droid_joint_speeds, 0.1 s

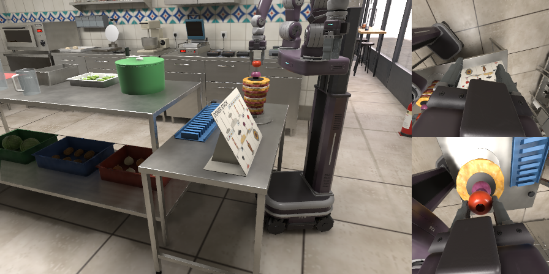R joints -19 0 21 137 1 23 -49, 268 -115 1052, -2 0 -100, 92 -38 -1, 52. L joints 77 1 1 128 0 45 58, 126 478 1167, 2 10 -100, 71 70 8, 77. Torso joints 796. Base. Camera 651 1520 1328, -4 -91 -41, -100 5 -3

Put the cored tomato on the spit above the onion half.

[-0.01, 0.19, 0.18, -0.05, 0.01, -0.32, 0.00, 0.46, 0.01, 0.00, 0.00, 0.00, 0.00, 0.00, -0.01, 0.18, 0.000, 0.000, 0.000, 0.00]
